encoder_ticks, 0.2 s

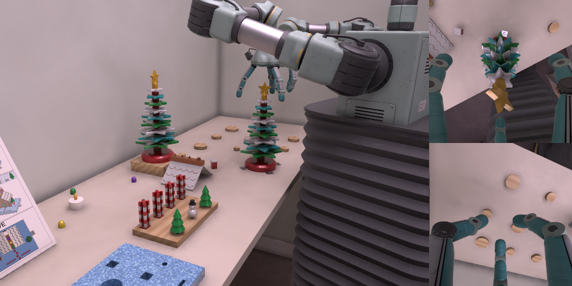R joints 106 45 -101 87 -115 111 86, 546 -297 220, 0 0 -100, -16 99 0, 42, tips 0 -29 146, 25 15 146, -25 14 147. L joints 109 23 -90 114 -106 109 -16, 397 50 255, 0 0 -100, 30 -95 0, 142, tips 0 82 147, 71 -41 146, -71 -41 146. Torso joints 330. Base. Camera -307 996 455, 67 -68 -30, -71 -70 1
3255,2561,903,3034,735,3313,3021,42,0,-29,146,25,15,146,-25,14,147,3285,2305,1024,3347,837,3287,1866,142,0,82,147,71,-41,146,-71,-41,146,330,0,0,2048

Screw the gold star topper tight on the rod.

3255,2560,903,3033,735,3313,3021,42,0,-29,146,24,14,146,-25,14,147,3279,2305,1031,3347,830,3296,1964,126,0,70,147,60,-35,146,-60,-34,146,330,0,0,2048
